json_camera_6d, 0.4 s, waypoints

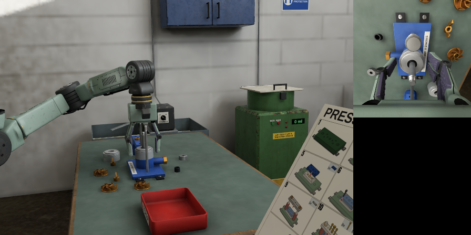R -104 100 1133, 3 98 18, -97 7 -23, 74. Base. Camera 370, -3 -98 -18
{"arm": {"position": [-0.104, 0.100, 1.133], "rotation": [0.239, 0.169, -0.956, -0.971, 0.071, -0.230], "gripper": 0.074}, "base": [0.000, 0.000, 0.000]}

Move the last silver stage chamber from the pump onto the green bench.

{"arm": {"position": [-0.104, 0.103, 1.134], "rotation": [0.239, 0.168, -0.956, -0.971, 0.072, -0.230], "gripper": 0.034}, "base": [0.000, 0.000, 0.000]}
